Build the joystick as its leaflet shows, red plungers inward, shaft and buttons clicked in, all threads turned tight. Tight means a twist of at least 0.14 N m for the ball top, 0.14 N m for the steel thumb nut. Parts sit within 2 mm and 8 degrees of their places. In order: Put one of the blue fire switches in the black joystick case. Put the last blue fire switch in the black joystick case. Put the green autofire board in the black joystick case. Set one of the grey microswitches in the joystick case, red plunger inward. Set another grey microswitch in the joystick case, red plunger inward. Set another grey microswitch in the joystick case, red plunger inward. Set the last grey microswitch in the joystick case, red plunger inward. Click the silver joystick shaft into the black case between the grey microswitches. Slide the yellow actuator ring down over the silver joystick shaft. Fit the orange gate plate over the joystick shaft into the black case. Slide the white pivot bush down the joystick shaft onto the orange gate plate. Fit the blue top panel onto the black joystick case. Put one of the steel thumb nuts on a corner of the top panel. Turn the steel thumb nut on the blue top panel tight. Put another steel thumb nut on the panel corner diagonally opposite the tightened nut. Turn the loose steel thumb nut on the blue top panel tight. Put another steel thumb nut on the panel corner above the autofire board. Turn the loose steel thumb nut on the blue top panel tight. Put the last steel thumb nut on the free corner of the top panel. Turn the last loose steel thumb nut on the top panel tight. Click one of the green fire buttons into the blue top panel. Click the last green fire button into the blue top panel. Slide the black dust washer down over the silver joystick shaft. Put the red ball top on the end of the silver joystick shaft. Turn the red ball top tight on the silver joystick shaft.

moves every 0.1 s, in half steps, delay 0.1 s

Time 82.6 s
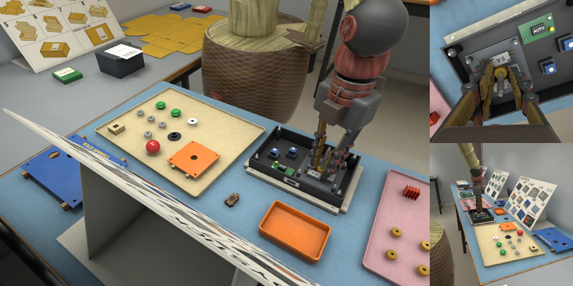C542 R554604351500600501440499580026e540456419

hold
R501476504
R501450504
R497412503500502500500
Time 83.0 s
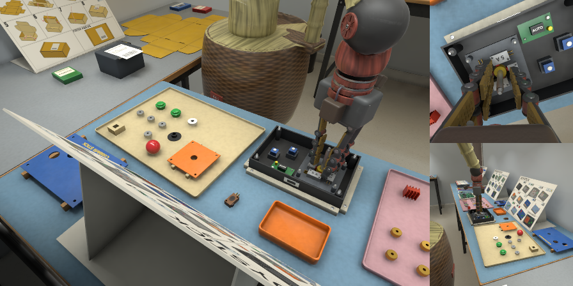C542 R554600351500600501440499580026e540453422

R484396506500508500540
R444412509500530500540
R402446515500552500540
R376476519500566500540
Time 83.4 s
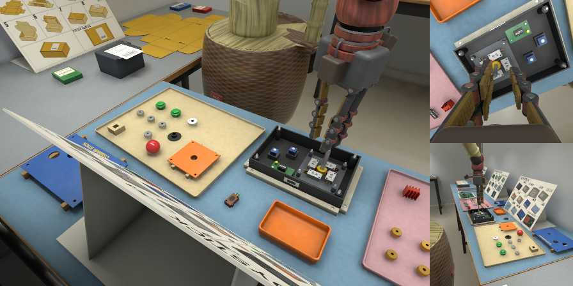C542 R547584352500600500452500588026e536446430

R370488517500568500540
R369496521500568502540
R369498521500570502540
R369498521500570502540
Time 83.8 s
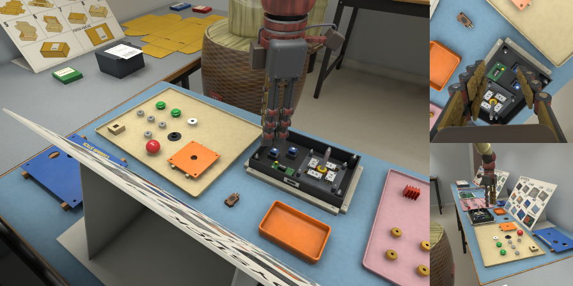C542 R521583355501600500497500600053e525443434

R372502520501568502540
R376518519501566502540
R387538517500560502536
R410568515500548502500
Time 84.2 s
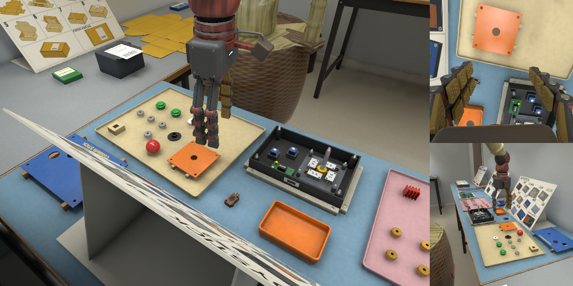C542 R495585359501600500543499590089e515444435

R436586511500534502500
R465584508500518502500
R484566504500508502500
R497536503
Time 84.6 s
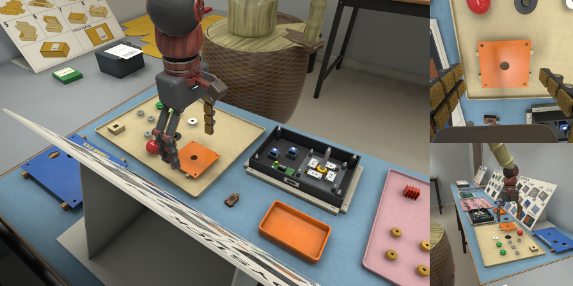C542 R484601360501600500561499579112e506451427

hold
hold
hold
R500514502
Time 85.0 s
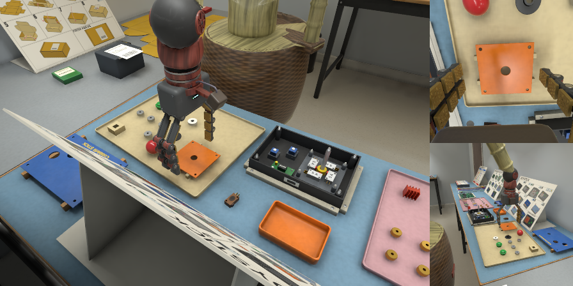C542 R484604361500600500562500579112e506454425

R500528502500500502500
R499526504
R500508502
hold
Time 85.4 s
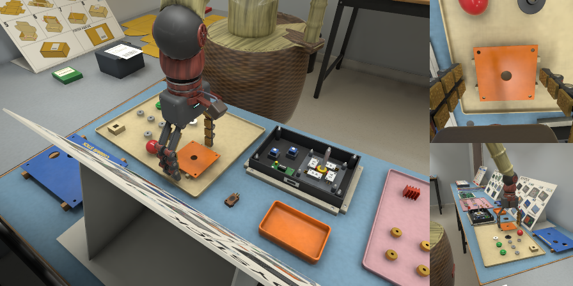C542 R483609360500600500562500579112e505456422

R501496504498500500469
hold
R500496502500500500500
R500496502
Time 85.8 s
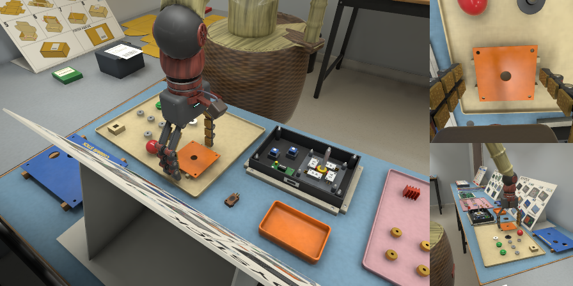C542 R483609361500600499562501579110e505456422

hold
hold
hold
hold
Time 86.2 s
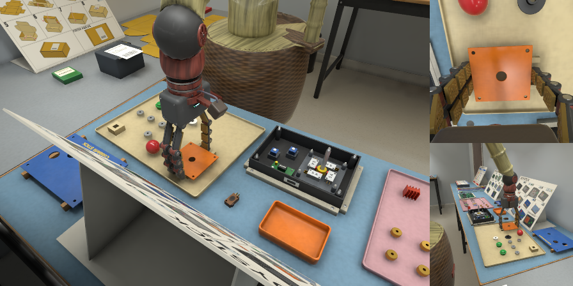C542 R483609361500600500562500579087e505456422

hold
hold
R500496502500500500490
hold
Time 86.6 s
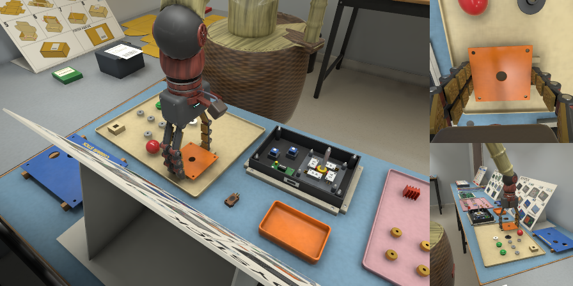C542 R483609361500600500562500579087e505456422

hold
hold
hold
hold
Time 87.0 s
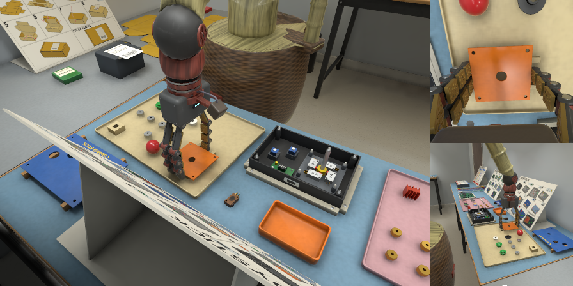C542 R483609361500600500562500579086e505456422

R501474502
R505448503
R514416501
R529402501
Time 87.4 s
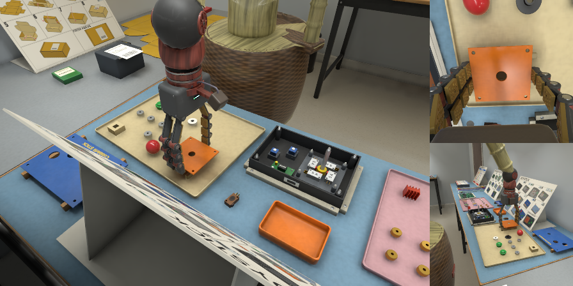C542 R484603361500600500562501579086e506454425

R555402495500498500500
R580416491
R602444488502496499500
R615468485
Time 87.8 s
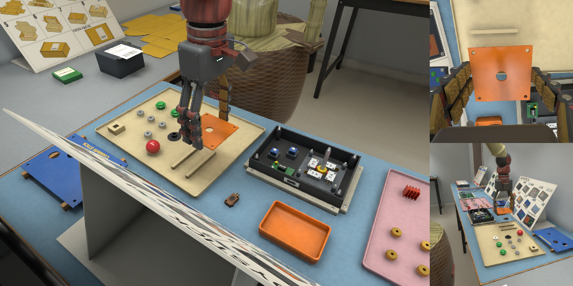C542 R496584359499600499561501579086e514444434

R621490487500496498500
R623496485
R625498487500496498500
R623498487500496498500
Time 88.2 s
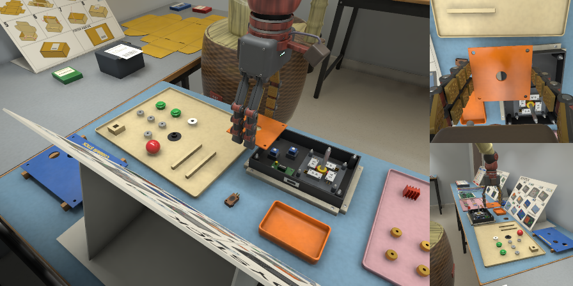C542 R521582355499600500559501581086e524443435

R618500488
R612504488499496498500
R601512490
R585522490
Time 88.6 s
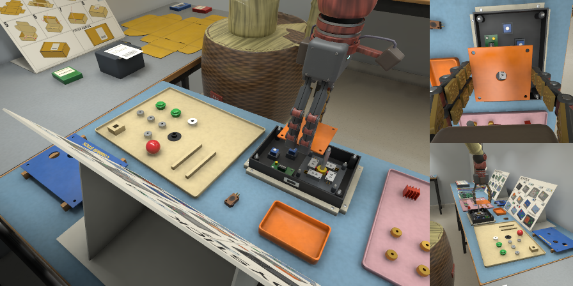C542 R544583352498600500557501582086e533444432

R553540494
R523556499
R504562501
R500558502
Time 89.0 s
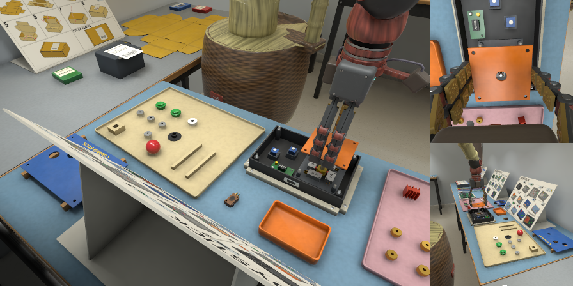C542 R554593351499600500557500582086e539449426

R500546502
R501534504
R501520504
R499512504
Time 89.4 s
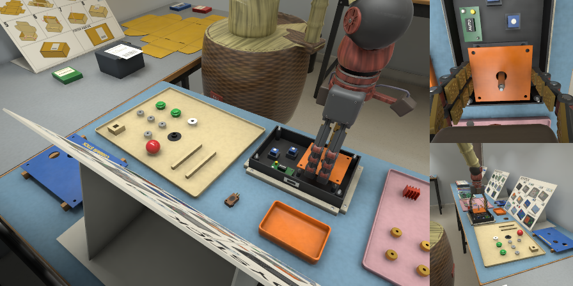C542 R554602351499600500557500582086e540454421

hold
hold
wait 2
R501498502
R501500502500498500500
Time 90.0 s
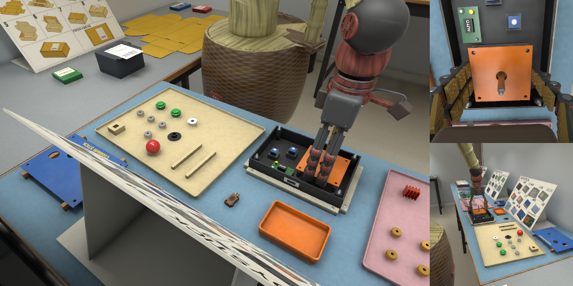C542 R554603351499600500557501582086e540455420

R500502502
R500504502
R500506502
R501508502
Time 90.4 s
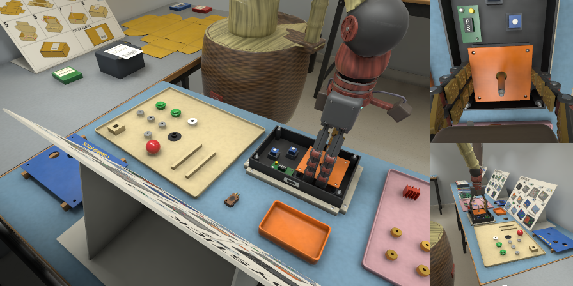C542 R554604351499600500556500583086e540456419

hold
hold
R500498502500500500510
R500498502500500500508
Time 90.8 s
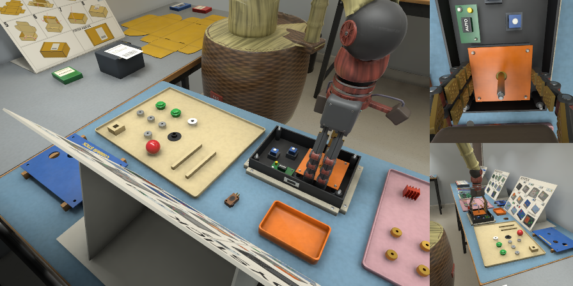C542 R554606351499600500556500583086e541457419

hold
hold
hold
hold
hold
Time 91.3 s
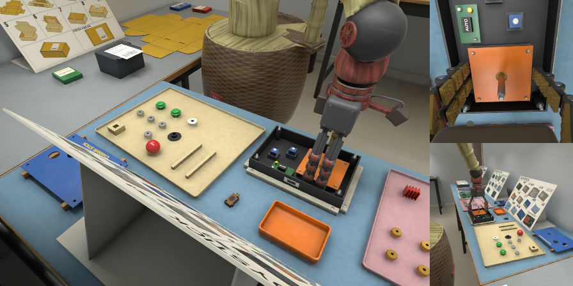C542 R554606351499600500556500583095e541457418

hold
hold
R499476504
R499452504
R500420502
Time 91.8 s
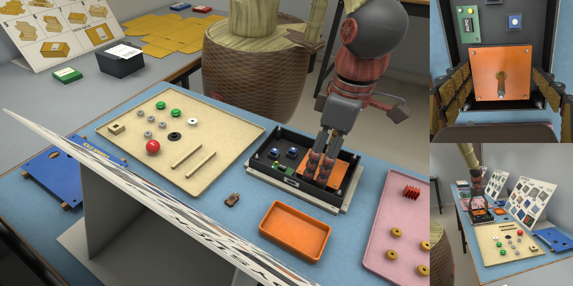C542 R554602350499600500556500583095e540454421

R496404509500498500500
R470408523500488500500
R438428542500474500460
R413460559502464500460
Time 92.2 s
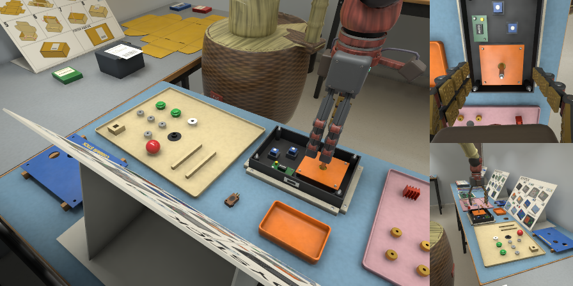C542 R550586353499600499551501586095e538447429

R401480566502460500460
R398494570501458502500
R397496567501458502500
R399498568501458502460
